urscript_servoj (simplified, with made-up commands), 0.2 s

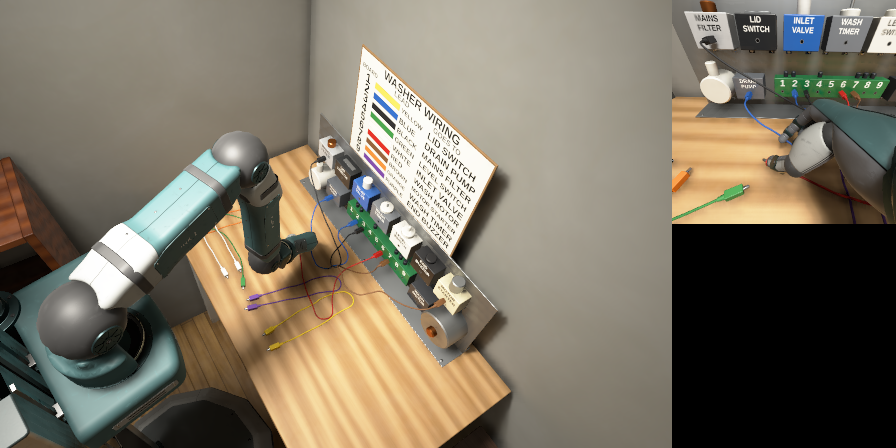R joints -11 72 109 -53 54, 587 139 62, 31 55 -77, 87 -48 0, 14, tips 15 26 124, 15 67 125, 6 44 74. Torso joints 860. Base. Camera 110 -425 1134, 44 40 -80, 73 -68 7
servoj([-0.1915, 1.2653, 1.8974, -0.9284, 0.9346])
rq_move(217)
set_thumb([0.015, 0.026, 0.124])
set_index([0.015, 0.067, 0.125])
set_middle([0.006, 0.044, 0.074])
set_torso([0.860])
set_base([0.000, 0.000, 0.0000])

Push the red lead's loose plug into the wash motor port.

servoj([-0.2024, 1.3498, 1.8149, -0.9359, 0.9485])
rq_move(216)
set_index([0.015, 0.068, 0.125])
set_base([0.000, 0.000, 0.0001])
